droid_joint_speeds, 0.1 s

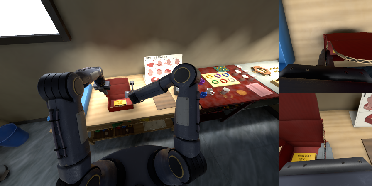R joints -9 49 19 106 56 -42 -65, 588 -19 146, 77 8 -63, 11 -99 0, 2. L joints -21 47 -28 74 0 58 -4, 588 187 162, 8 0 -100, -10 -99 0, 2. Torso joints 510. Base. Head -9 49. Camera 51 -11 741, 65 -10 -75, -15 -99 0

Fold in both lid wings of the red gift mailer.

[-0.29, 0.37, -0.06, 0.05, -0.37, -0.93, 0.99, 1.00, -0.43, -0.24, -0.27, 0.83, -0.04, -1.04, 0.71, 1.00, 0.000, 0.000, 0.000, 0.00, 0.00, 0.00]
